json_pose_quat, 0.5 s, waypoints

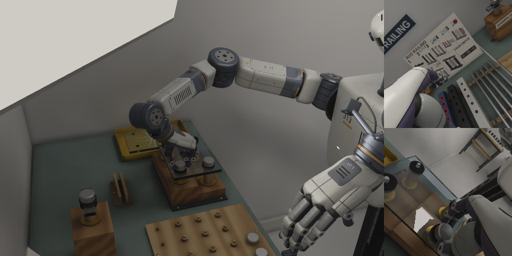R 548 -218 927, 0 0 -100, -98 -22 0, 30, tips 15 22 124, 24 67 125, 6 68 126, -10 40 66, -22 39 60. L 459 306 1135, 0 0 -100, -100 0 0, 96, tips 15 12 123, 21 -106 124, 4 -106 125, -13 -107 122, -28 -104 102. Base. Camera 798 692 1596, -26 -83 -50, -96 30 0
{"right": {"position": [0.548, -0.218, 0.927], "rotation": [0.000, 0.780, -0.626, 0.000], "gripper": 0.030, "thumb": [0.015, 0.022, 0.124], "index": [0.024, 0.067, 0.125], "middle": [0.006, 0.068, 0.126], "ring": [-0.010, 0.040, 0.066], "little": [-0.022, 0.039, 0.060]}, "left": {"position": [0.459, 0.306, 1.135], "rotation": [0.000, 0.707, -0.707, 0.000], "gripper": 0.096, "thumb": [0.015, 0.012, 0.123], "index": [0.021, -0.106, 0.124], "middle": [0.004, -0.106, 0.125], "ring": [-0.013, -0.107, 0.122], "little": [-0.028, -0.104, 0.102]}, "base": [0.000, 0.000, 0.000]}

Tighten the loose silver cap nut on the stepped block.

{"right": {"position": [0.549, -0.218, 0.926], "rotation": [0.001, 0.520, -0.854, 0.001], "gripper": 0.013, "thumb": [0.016, 0.035, 0.122], "index": [0.023, 0.064, 0.124], "middle": [0.006, 0.061, 0.123], "ring": [-0.010, 0.040, 0.062], "little": [-0.020, 0.039, 0.055]}, "left": {"position": [0.460, 0.306, 1.135]}}
